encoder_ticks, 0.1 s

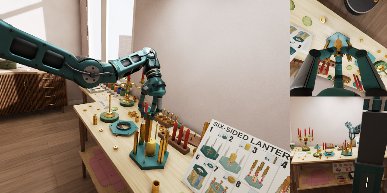R joints -29 58 50 -45 -111 -103, 587 196 267, -8 -8 -99, -41 91 -4, 8, tips 0 -13 152, 12 7 152, -8 5 152. Torso joints 743. Base. Camera 415 -346 544, 24 91 -33, 97 -23 9
1715,2708,2617,1535,788,877,8,0,-13,152,12,7,152,-8,5,152,743,0,0,2048

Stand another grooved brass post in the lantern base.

1714,2695,2593,1545,814,906,11,1,8,140,-11,-12,133,14,-9,135,743,0,0,2048
